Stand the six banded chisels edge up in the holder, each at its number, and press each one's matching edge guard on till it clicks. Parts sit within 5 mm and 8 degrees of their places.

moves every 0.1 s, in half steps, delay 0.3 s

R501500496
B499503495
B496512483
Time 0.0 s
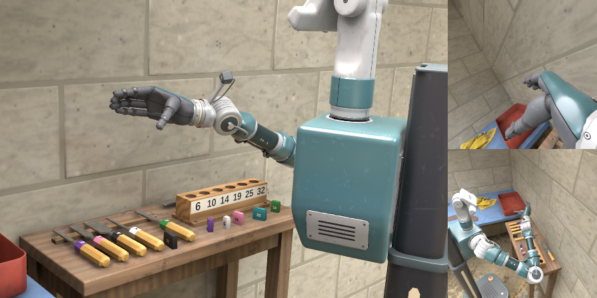C514 R459555548451515414418458539096t515488623i521606624m504606625r487607622l472604602e565597618

R502498497 B492524465
B488536449
B486545436
B485550428
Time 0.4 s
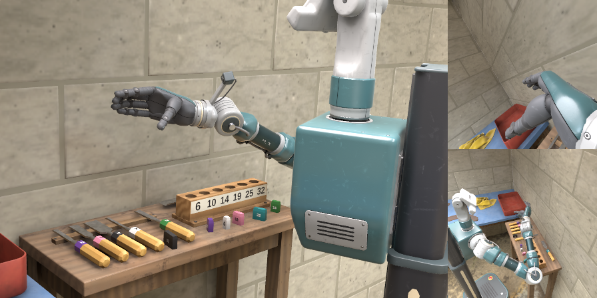C514 R460556549449515415419459541096t515488623i521606624m504606625r487607622l472604602e566597617

B485552425
B486551427
B487546434
B489538445
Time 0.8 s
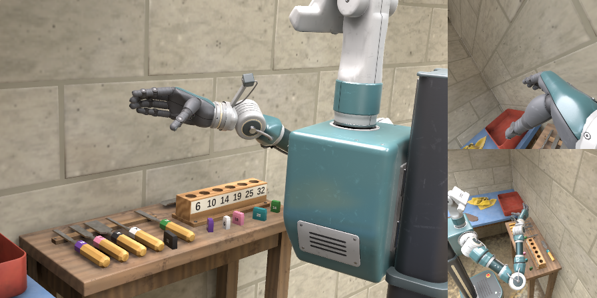C514 R469555548435515426428458555096t515488623i521606624m504606625r487607622l472604602e583597599

B492527460
B495515477
hold
hold
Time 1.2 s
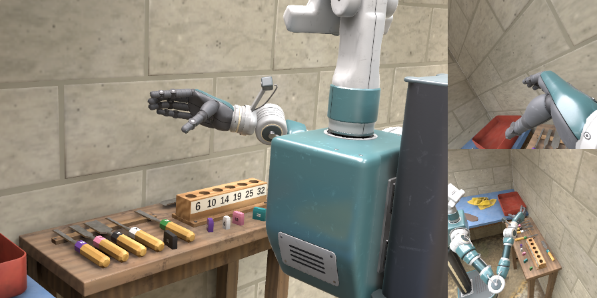C514 R476555547423515438438458567096t515488623i521606624m504606625r487607622l472604602e600597575

hold
hold
hold
R498498493
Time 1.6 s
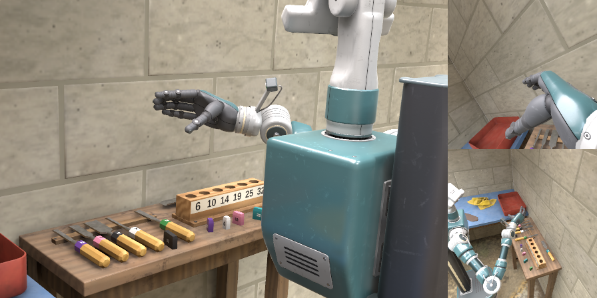C514 R478556548421515440440458569096t515488623i521606624m504606625r487607622l472604602e603597569

hold
hold
hold
hold
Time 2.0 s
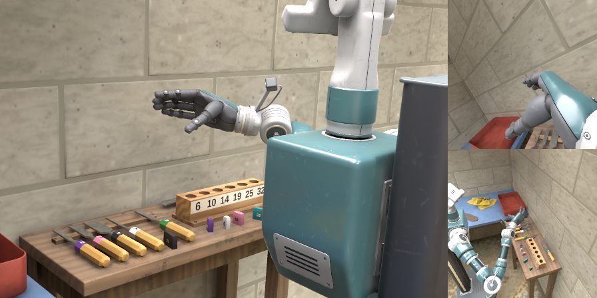C514 R478555547421515440440458568096t515488623i521606624m504606625r487607622l472604602e602597570

Ri501500500r500492501l500499501
Ri502500500m501500500r500462496l502480507
Rm502500500r502438471l505448498
Rm502500500r503449450l507439471
Ri501500500r503476452l505461452
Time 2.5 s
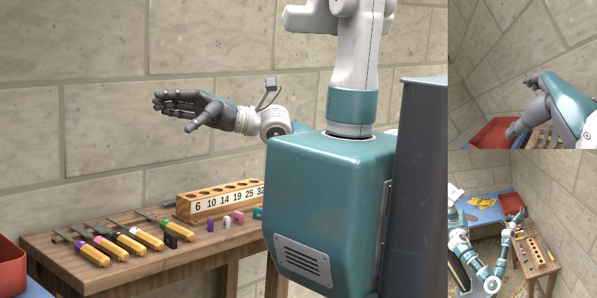C514 R478555547421515440440458568096t515488623i522605624m504606625r487600622l472603603e602597570

Rl502488465
Rr500500492l500501484
Rr500500498
Rl500501497
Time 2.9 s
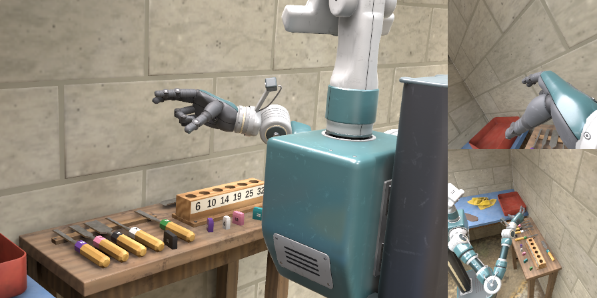C514 R478555547421515440440458568096t515488623i523605624m506606625r490540570l479538569e602597570

R502496494497498500500
R502494491494496501500
R504490488492494501500
R507488485489494501500
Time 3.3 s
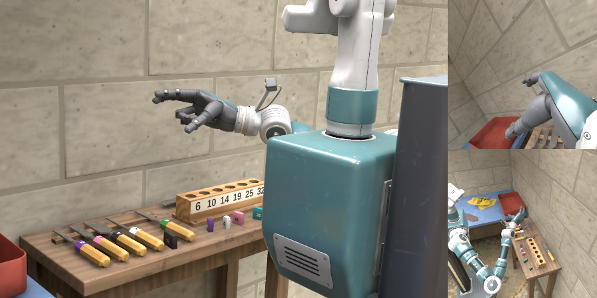C514 R478555547421515440440458568096t515488623i524605624m506606625r490540566l478539560e602597570

R511484483486490502500
R513480480482488501500e510492500
R514476478478486503500
R518472476473484502500
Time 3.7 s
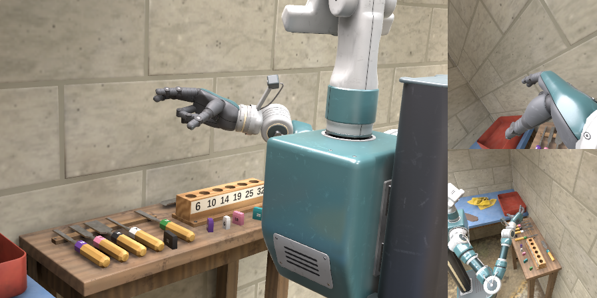C514 R479553545424510436438463569096t515488623i524605624m506606625r490540566l478539560e603596570

R520468478470482502500
R523462477468482503500
R523458477462480503500
R526456480459480504500
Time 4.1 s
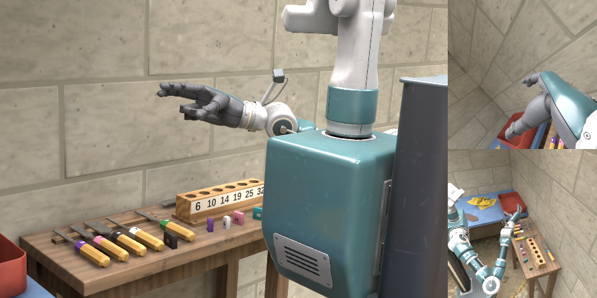C514 R482548542430498428431473567096t515488623i524605624m506606625r490540566l478539560e604595570

R526452482458480503500e513490500
R529450485453478502500e516486499
R529448489450478502500e516484499
R529448495449480501500e517486498
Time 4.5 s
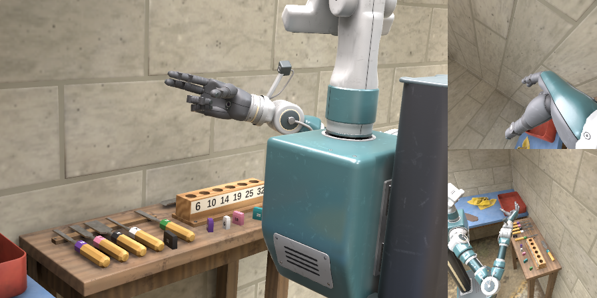C514 R488539538441476423423488563096t515488623i524605624m506606625r490540566l478539560e607592570

R527448501446480501500e514488498
R526448505443480499500
R523452513441480497500
R521456522437480497500
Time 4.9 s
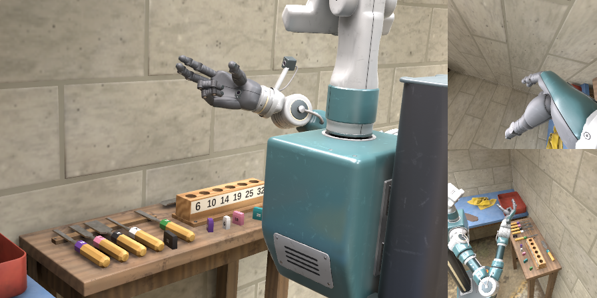C514 R495528538452450428415508552096t515488623i524605624m506606625r490540566l478539560e610588570

R517462531432482496500e514494495
R514468541429484493500e516492495
R510478553422484493500
R506488568413486491500
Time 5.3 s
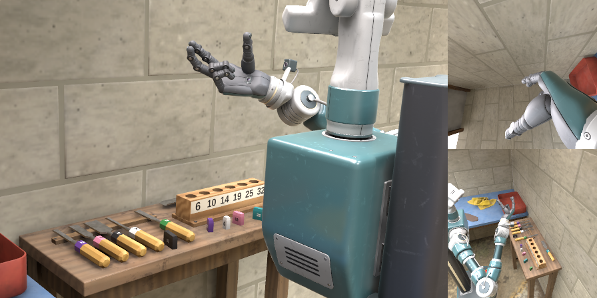C514 R500518543460424449409527532096t515488623i524605624m506606625r490540566l478539560e613584570

R503500581403486491500e518490493
R502514592396488490500e516492492
R501532600389490493500
R503548601384492493500
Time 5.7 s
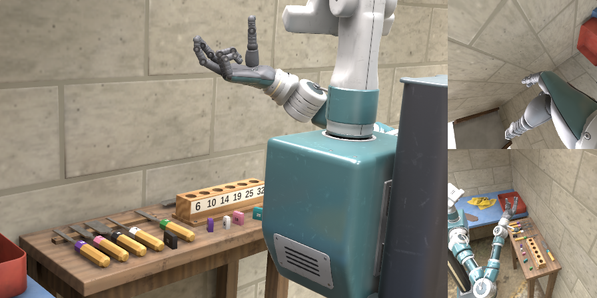C514 R502513557458409493409541503096t515488623i524605624m506606625r490540566l478539560e616581569

R504566596378494497500
R508578587379498500500
R512588573380502501500
R516590555384506503500
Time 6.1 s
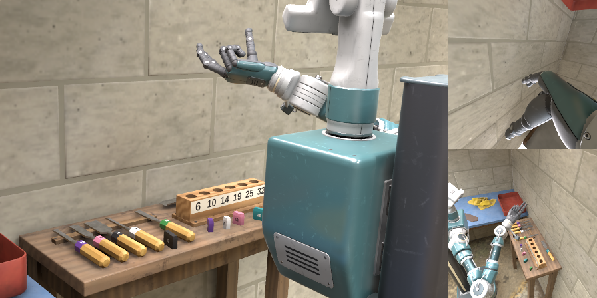C514 R502522580453431555412532465096t515488623i524605624m506606625r490540566l478539560e619580568

R516590538388508504500
R517586523396510503500
R520580510403512501500
R521570499412512503500
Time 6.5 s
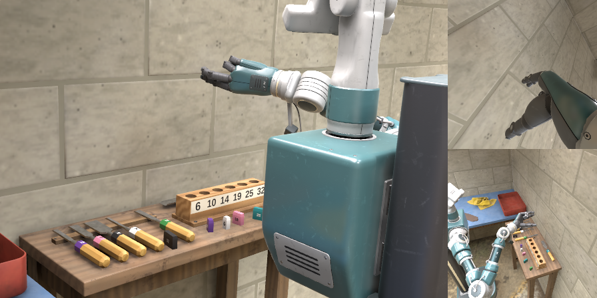C514 R505542595455492589411495454096t515488623i524605624m506606625r490540566l478539560e622579567

R520560490420514502500
R519552485429514500500
R518544481437512499500
R515536481447510500500
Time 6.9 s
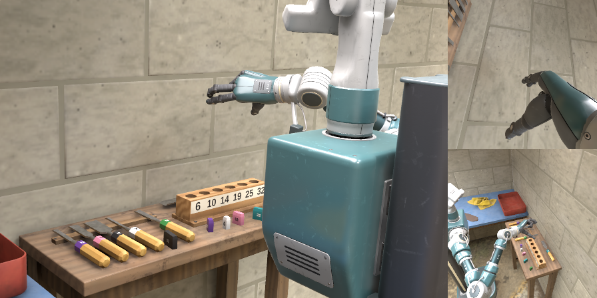C514 R509560597461548578409468474096t515488623i524605624m506606625r490540566l478539560e623579566

R512528481458510498500
R511520483467508497500
R507512485476506499500
R506506489484504501500
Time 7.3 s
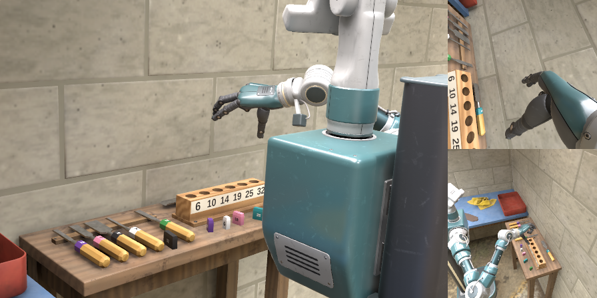C514 R513570593466576555408462496096t515488623i524605624m506606625r490540566l478539560e625578565

R502502494493502499500
hold
hold
hold
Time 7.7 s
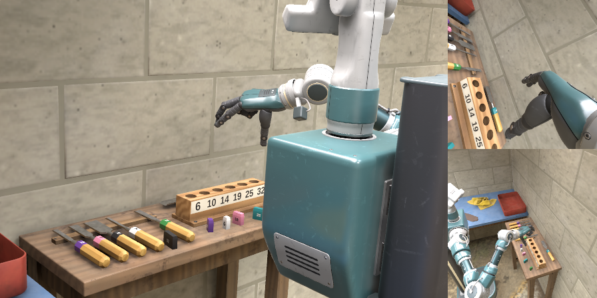C514 R515573590468584543407462506096t515488623i524605624m506606625r490540566l478539560e625577565

hold
hold
hold
R499498494
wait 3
R486516515496508499500t500503501i500494501m500497500
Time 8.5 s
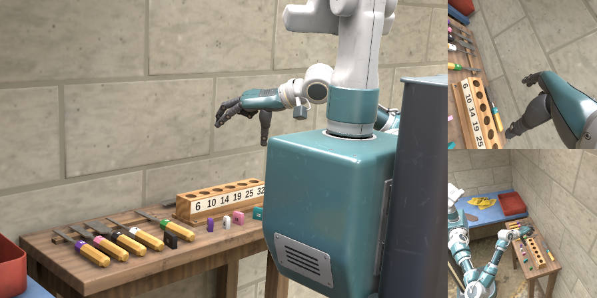C514 R515573590469585543407463506096t515488623i524605624m506606625r490540566l478539560e625577565

R476536534488518499500t500509501i500488501m500491500
R460562558480528497500t500512501i500486500m500488500
R453576570477536497500t500512500i500489500m500488500
R447588578475542496500t500511500i500488500m500488500
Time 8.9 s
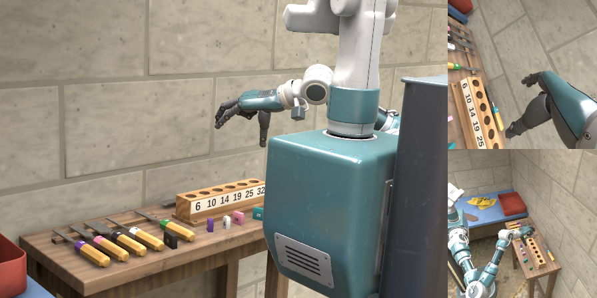C514 R514575592470586543408463510096t515489624i524601625m506604625r490540566l478539560e624578565

R443592580476546494500t500513500i500487500m500488500
R440592577478548493500t500514500i500488500m500488500
R442592569481548492500t500512500i500495500m500488500
R448582554485544493500t500509500i500495500m500493500
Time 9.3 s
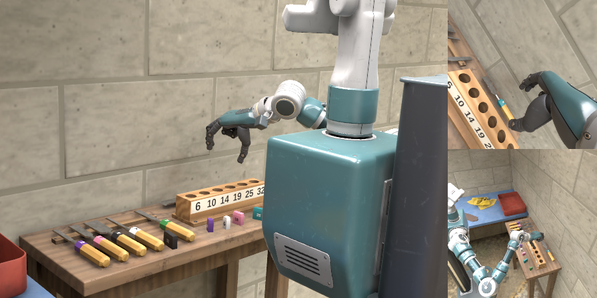C514 R505591606482593533413470538066t515505624i524584625m506588625r490540566l478539560e610589570

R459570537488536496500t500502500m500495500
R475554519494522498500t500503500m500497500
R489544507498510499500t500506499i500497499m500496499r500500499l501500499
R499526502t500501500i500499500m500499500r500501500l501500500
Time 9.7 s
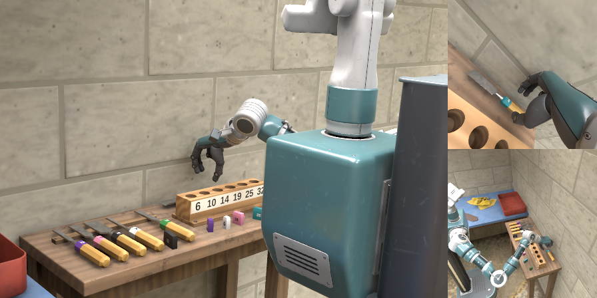C514 R494609619496597523428481566040t515519624i524574625m506575625r490540566l478539560e590598572

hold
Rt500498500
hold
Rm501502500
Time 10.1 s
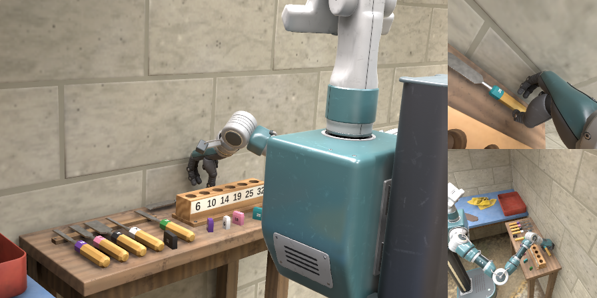C514 R492616621498598522432483572034t515522624i524572625m506571625r490540566l479539559e585601571

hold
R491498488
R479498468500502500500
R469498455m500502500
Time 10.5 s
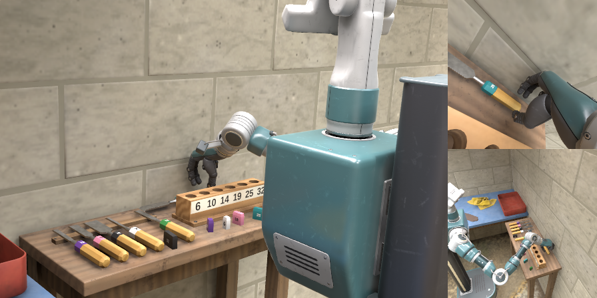C514 R492616621498598522433482572035t515521624i524572625m506571625r490541566l479539560e585601571

R467498454498500499500
R465498460m499499500
R459498465497500498500
R464498475m500499500
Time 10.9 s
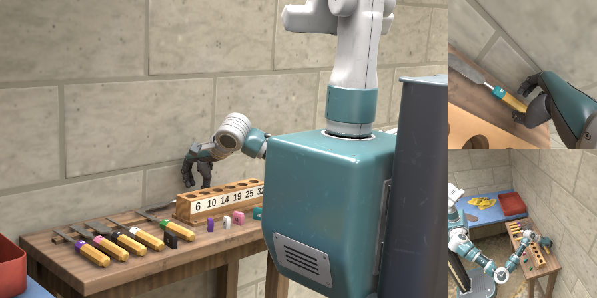C514 R488617616498598522433482572036t515521624i524572625m507573625r490541566l479539560e582603571

R480498487
hold
hold
hold
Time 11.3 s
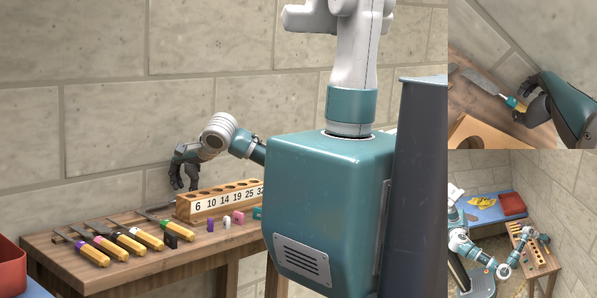C514 R480616610499598520433484572036t515521624i524572625m506572625r490541566l479539560e574604570

hold
R498508493500500497500
R497518488498498496500
R497528488e504506498
R498530493t500502500i500497500m500497500
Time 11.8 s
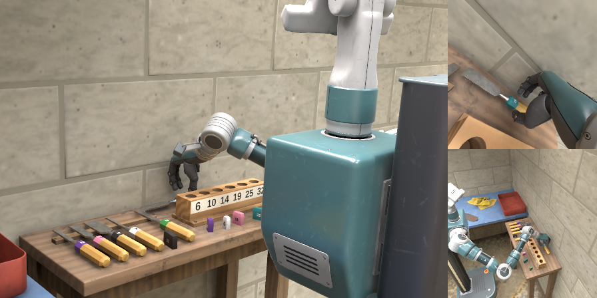C514 R480617610499598520433484572036t515521624i524572625m506572625r490541566l479539560e574604570

R498520499t500507500i500492500m500492500
R497508500t500511500i501500500m500488500
Rt500510500i500503500m500501500
Rt500500499i500498499m500501499
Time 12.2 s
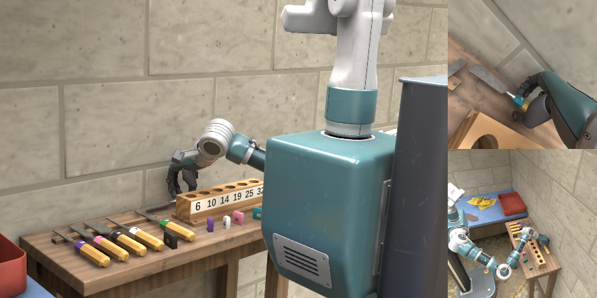C514 R480621608501598519432486572035t515522624i524572625m506572625r490541566l479539560e574605569

Rt501505498i499492499m499496498r500500498l500500498
Rt501512496i499489498m499491497r500500497
Rt501515495i499491498m500492497l500500497
Rt501517495i499491498m500491497r500500497
